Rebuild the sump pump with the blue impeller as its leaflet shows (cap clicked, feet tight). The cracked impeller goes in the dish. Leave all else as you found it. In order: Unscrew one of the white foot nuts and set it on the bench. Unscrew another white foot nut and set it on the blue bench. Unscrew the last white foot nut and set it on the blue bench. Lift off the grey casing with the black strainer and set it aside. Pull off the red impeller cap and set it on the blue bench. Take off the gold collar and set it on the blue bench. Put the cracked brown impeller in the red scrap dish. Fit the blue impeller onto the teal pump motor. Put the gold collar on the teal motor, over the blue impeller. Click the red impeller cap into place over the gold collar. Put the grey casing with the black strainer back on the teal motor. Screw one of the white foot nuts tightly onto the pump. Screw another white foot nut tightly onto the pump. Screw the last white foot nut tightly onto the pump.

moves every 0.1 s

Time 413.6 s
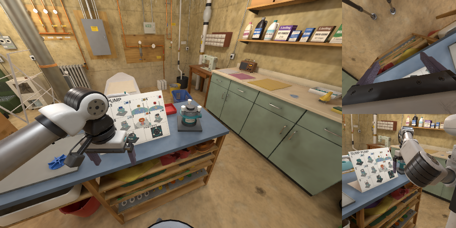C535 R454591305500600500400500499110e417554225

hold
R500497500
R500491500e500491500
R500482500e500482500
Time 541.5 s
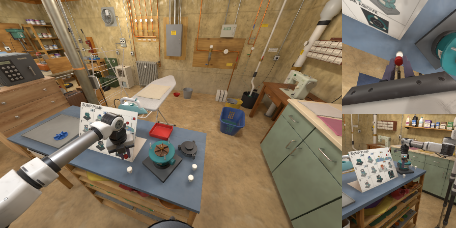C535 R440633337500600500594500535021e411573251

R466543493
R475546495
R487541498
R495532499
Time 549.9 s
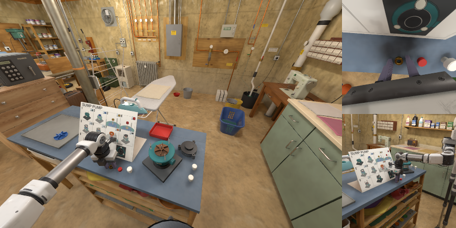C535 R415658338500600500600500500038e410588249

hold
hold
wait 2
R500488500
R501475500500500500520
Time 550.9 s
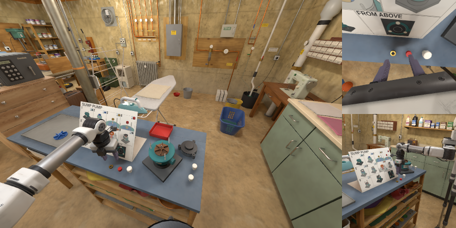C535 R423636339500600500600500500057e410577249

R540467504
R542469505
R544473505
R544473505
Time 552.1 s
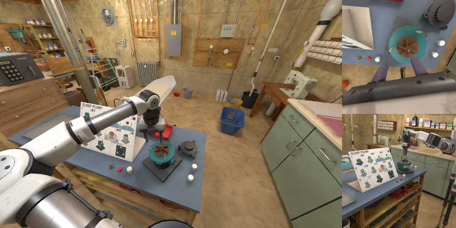C535 R482611346499600500600501500058e420560279

R530505504
R514514502
R504513500
R501505500500500500500
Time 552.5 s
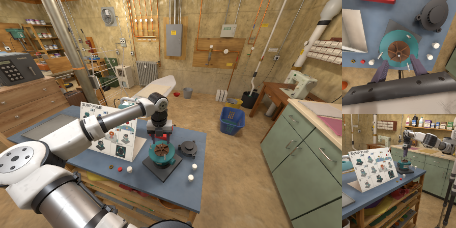C535 R488615347500600500600500499058e422561284

hold
hold
hold
R499508500
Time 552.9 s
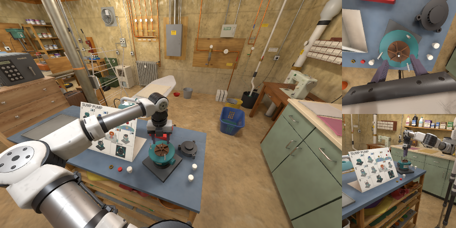C535 R488615347500600500600500499058e422561285

R499516501500499500500
R500522501
R500523500
R500522500
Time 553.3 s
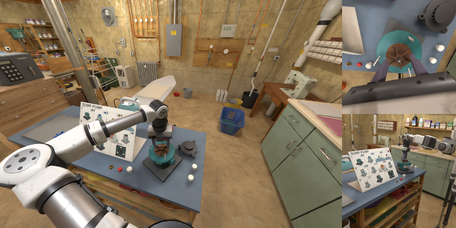C535 R487624347500600499600500500058e422564285

R500519500500499500473
R500512501
R500504501
R500501500
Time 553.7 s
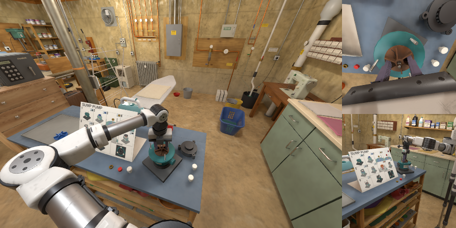C535 R488628347500600499600500501041e422567286

hold
hold
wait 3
R500491500
R500481500
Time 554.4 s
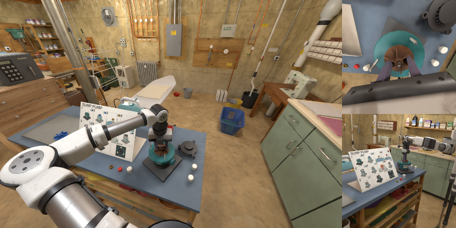C535 R488627347500600499600500501039e422566286

R500474500
R500472501
R499474506
R499479514
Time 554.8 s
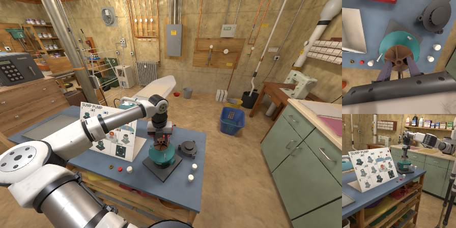C535 R487616348500600500600500501039e423561285

R498489529
R496498543
R495504550
R495507552
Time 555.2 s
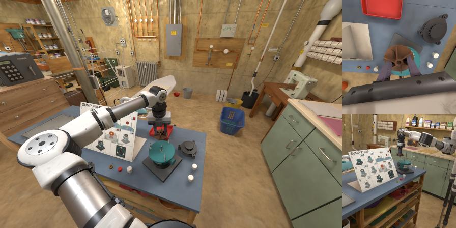C535 R486614364500600499600500501039e429560295

R495511551
R495516550
R496522548501500500500
R496527547
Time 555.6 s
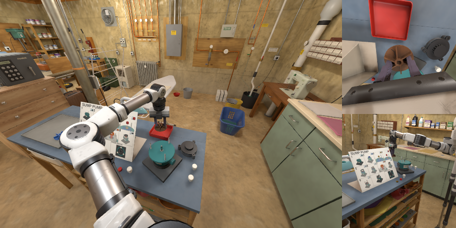C535 R483620385500600499600500501039e438565308

R496530545
R496531542501500500500
R496531537
R497530531
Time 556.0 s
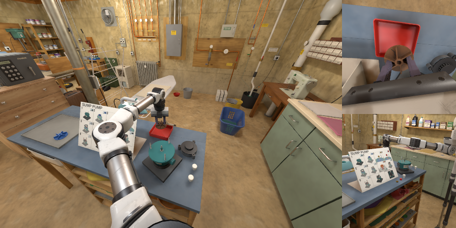C535 R482632403500600499600500501039e450573319

R498529520
R499526509
R499516503
hold
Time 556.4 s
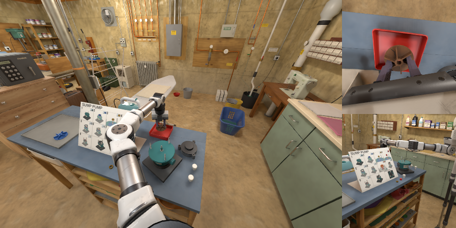C535 R481642408500600499600500501039e454578322

hold
hold
R500512500
R500523500
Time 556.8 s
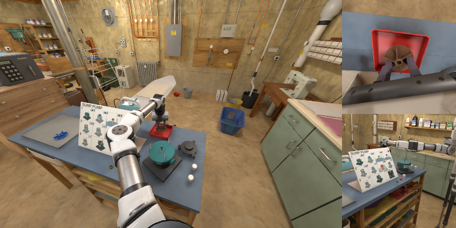C535 R481645408500600500600500501039e454579322

R500527500
R500523500
R500517500
R500512500
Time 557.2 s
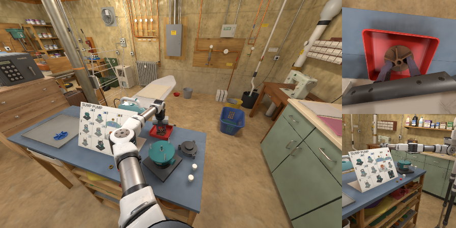C535 R481654408500600500600500501039e455584323

R500506500
hold
hold
R500500500500500499519
hold
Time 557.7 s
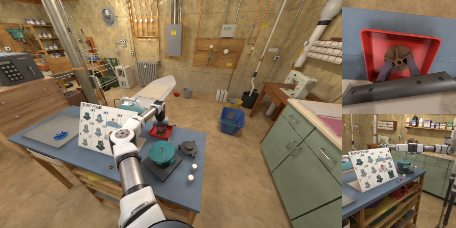C535 R481655408500600500600500501039e455585323

hold
hold
hold
R500499500
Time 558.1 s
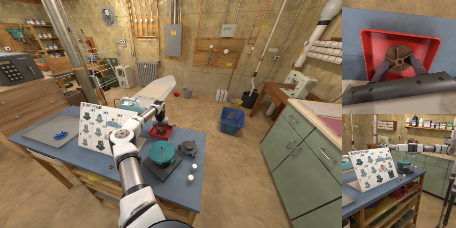C535 R481655408500600500600500501058e455585322

hold
hold
hold
R500487500
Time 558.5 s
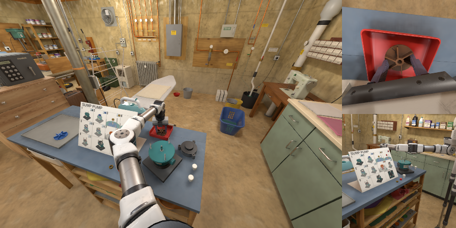C535 R481655408500600500600500501058e455585322

R500472500
R500457499
R501449496
R502447488
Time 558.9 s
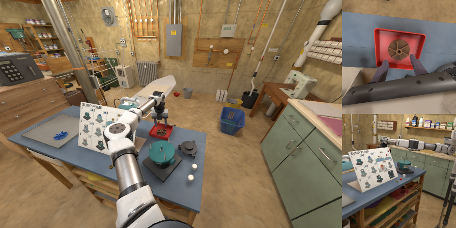C535 R481636407500600500600500501058e453576321

R503451478e482478486
R504460466e474480479
R505469456e470481474
R506478449e468486470
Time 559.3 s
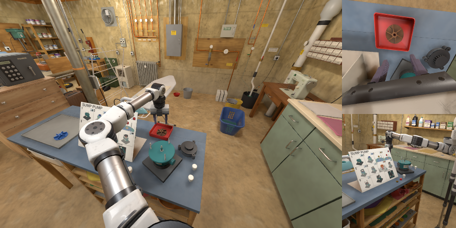C535 R483620392500600501600500501058e443567313

R506483446
R503486445499500500500
R499487445
R492489446
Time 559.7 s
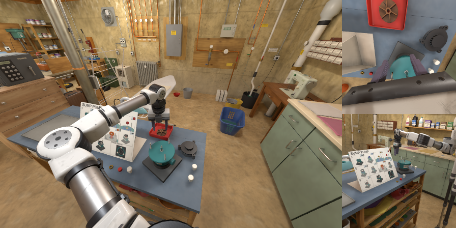C535 R484614369500600501600500501058e431562299

R484490448499500500500
R475493451
R467495455
R460498461
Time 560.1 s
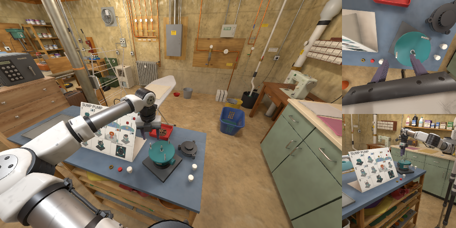C535 R473611349500600500600500501058e420560279

R455500466
R451501470
R450502472500500500500
R450502473
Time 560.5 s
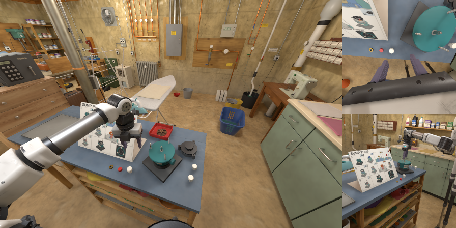C535 R452611336500600500600500501058e413563258

R452502474
R459502478
R469501484
R483501491
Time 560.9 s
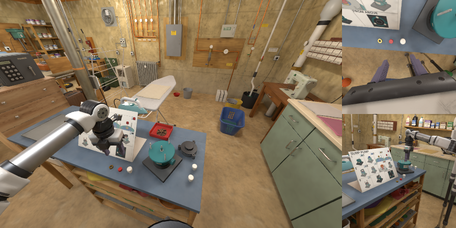C535 R437612328501600500600499501058e412566242

hold
hold
hold
B500501500
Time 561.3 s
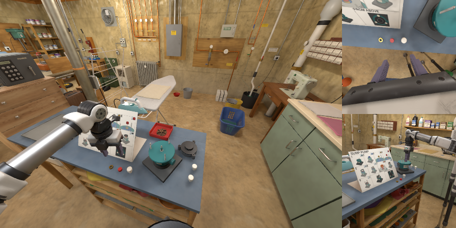C535 R436612327500600500600500501058e412566241

B500503499
B500507498
B501511497
R499500500 B501515496
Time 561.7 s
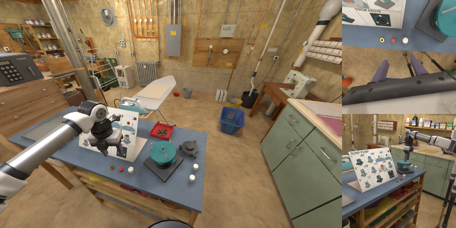C535 R436612327500600500600500501058e412566241

B501518494
B501521493
B502524492
B502528492
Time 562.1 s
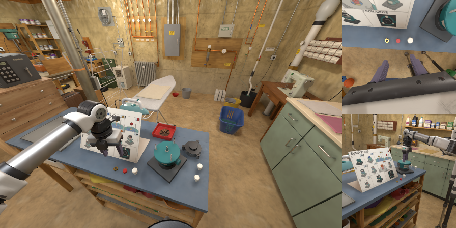C535 R436612327500600500600500501058e413566241

B502531491
B502533490
B502535489
B502538488
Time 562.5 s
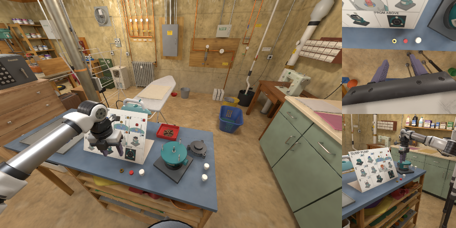C535 R436612327500600500600500501058e413566241

B503540487
B503542487
B503543487
B503544486
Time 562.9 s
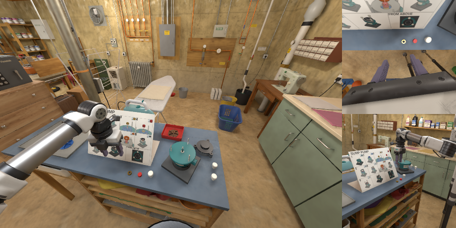C535 R436612327500600500600500501058e414566241

B503545486
B503546486
B503546486
B503546486
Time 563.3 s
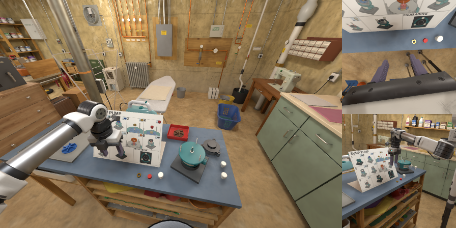C535 R436612327500600500600500501058e414566241

B503545486
B503545486
B503544486
B503543487
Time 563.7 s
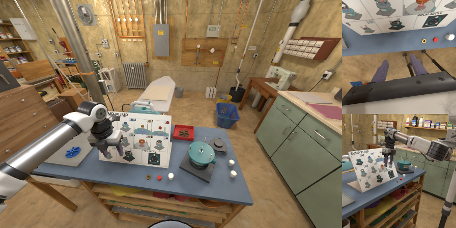C535 R436612327500600500600500501058e414566241

B502541488
B502539488
B502537488
B503535489
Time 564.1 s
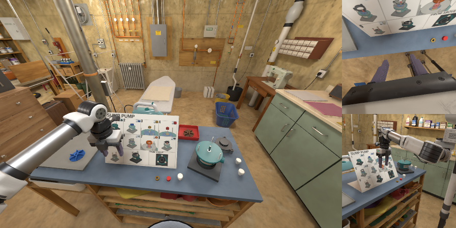C535 R436612327500600500600500501058e413566241

B502532490
B502529491
B502527492
B502524493
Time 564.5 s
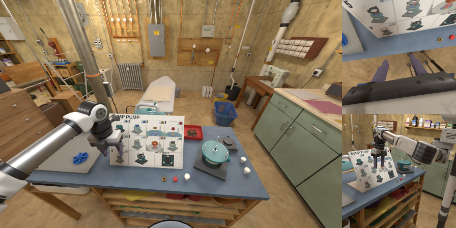C535 R436612327500600500600500501058e413566241

B501520494
B500516495
B500513496
B501510497
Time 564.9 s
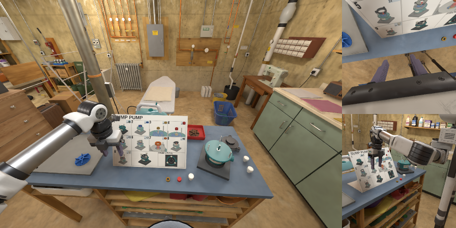C535 R436612327500600500600500501058e412566241

B501506498
hold
hold
hold
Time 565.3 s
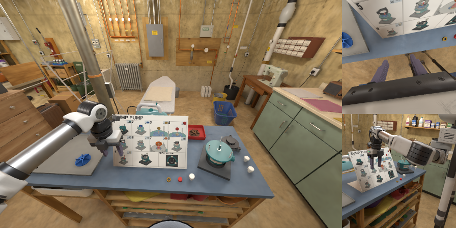C535 R436612327500600500600500501058e411566241

hold
R500498500
R500487500
R498476501
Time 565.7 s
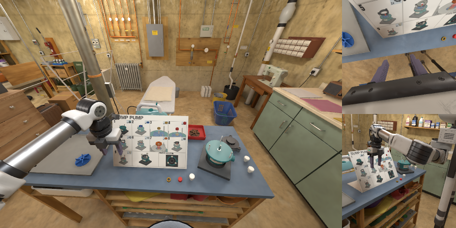C535 R436608327500600500600500501058e412565241

R487478504500503500500e505478500
R473488508500505500500e505480500
R461505512500506500500
R454519515500508500500
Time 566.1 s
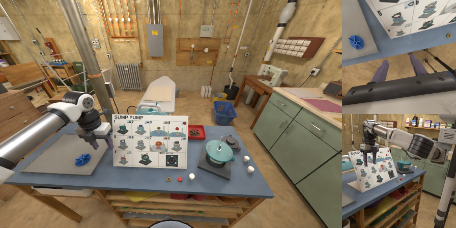C535 R424606331500600500600500494058e413559242

R452526516500509500500
R452527515500508501500
R452527515501508501500
R452527515501509500500
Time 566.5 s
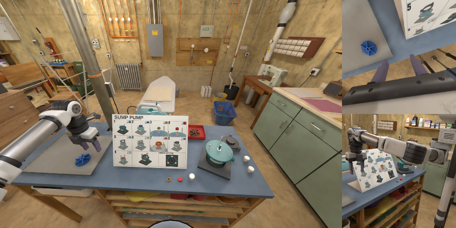C535 R403617338500600500598499481058e411567247

R452527515501509500500
R452527516500508501500
R452527516500508501500
R452527516501508501500
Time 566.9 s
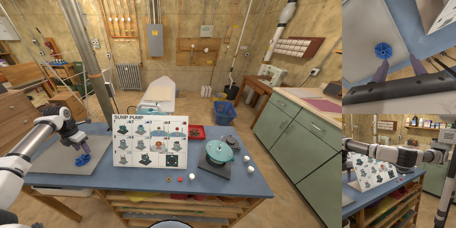C535 R383628344501600500595499469058e411573257

R455527514501508501500
R461526512501507501500
R474526509500505501500
R487525505
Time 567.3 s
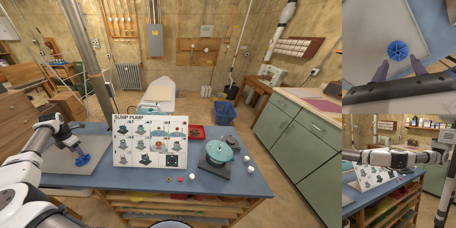C535 R369639348501600499592499461058e414579269

R496517502
hold
hold
hold
hold
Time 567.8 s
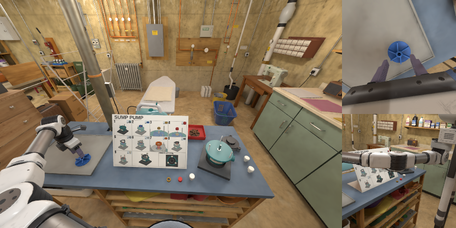C535 R368642348500600500592500461058e414581270

R500507501
R500515500
R500520500
R500521500
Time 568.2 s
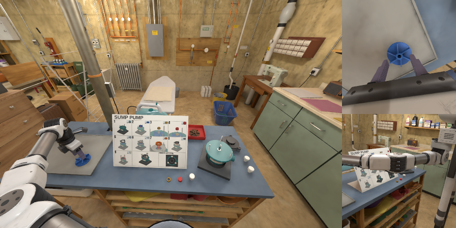C535 R368647348500600500592500461058e414584270

R500520500
R500518500501501500473
R500511500
R500504499500500500500
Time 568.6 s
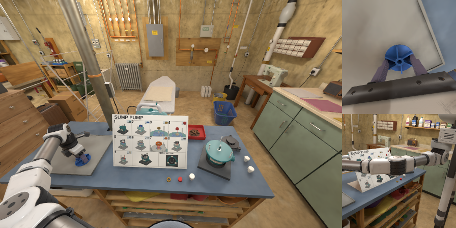C535 R368654348500600500592500460058e414587270

hold
hold
hold
hold
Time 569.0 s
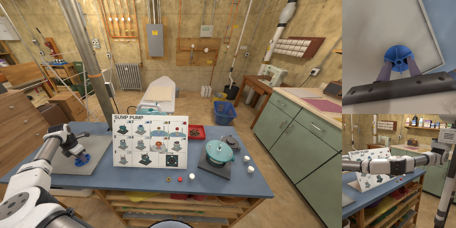C535 R368654348500600500592500460040e414587270

hold
hold
R500488500
R503475500
R514463500
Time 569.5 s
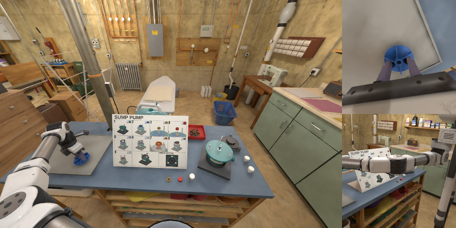C535 R369649348500600500592500460039e414585269

R526459500
R534458500
R538460500
R540461499
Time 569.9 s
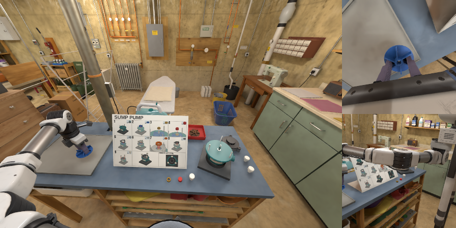C535 R382632348499600501592501460039e412576263

R539460499
R539460500
R540461500
R541463500
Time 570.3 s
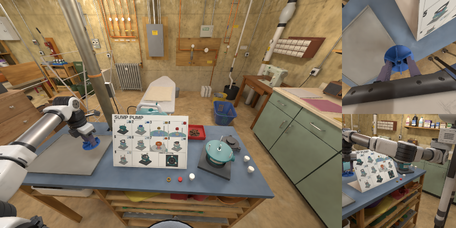C535 R398615348500600501592501461039e413567259

R542464500e503484500
R545468500
R549475500499501500500
R552483500
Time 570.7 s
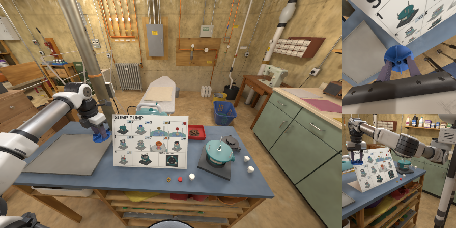C535 R417602348499600500592501460039e414560259

R554489500
R554493500
R555495500
R555496500
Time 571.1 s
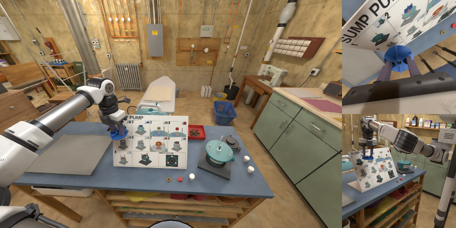C535 R440599348499600500592501460039e416556263

R555495500
R555496500
R555496500
R555495500
